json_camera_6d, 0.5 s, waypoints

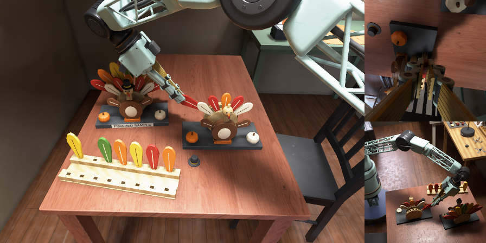R -15 -94 798, 61 60 52, -1 -65 76, 6. Base. Camera 616, 2 -76 -65
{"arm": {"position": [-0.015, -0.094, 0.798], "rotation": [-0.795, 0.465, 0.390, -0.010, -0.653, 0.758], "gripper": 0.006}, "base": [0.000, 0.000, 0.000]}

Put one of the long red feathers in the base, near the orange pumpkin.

{"arm": {"position": [0.003, -0.086, 0.805], "rotation": [-0.796, 0.463, 0.390, -0.007, -0.652, 0.759], "gripper": 0.000}, "base": [-0.001, 0.000, 0.000]}
